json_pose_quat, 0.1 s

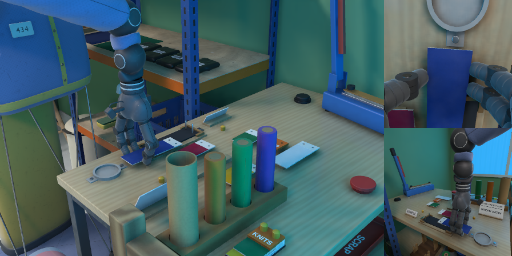R 619 -33 26, 0 0 -100, -99 13 0, 51, tips 0 -37 176, 15 37 178, -15 36 178. Camera 1415 -709 603, -60 67 -44, 75 66 -2
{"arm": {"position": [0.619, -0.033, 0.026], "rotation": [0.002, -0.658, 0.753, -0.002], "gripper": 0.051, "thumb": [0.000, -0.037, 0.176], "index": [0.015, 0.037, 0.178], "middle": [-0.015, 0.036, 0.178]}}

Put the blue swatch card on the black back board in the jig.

{"arm": {"position": [0.619, -0.029, 0.045], "gripper": 0.036, "thumb": [0.000, -0.026, 0.173], "index": [0.015, 0.028, 0.176], "middle": [-0.015, 0.028, 0.176]}}
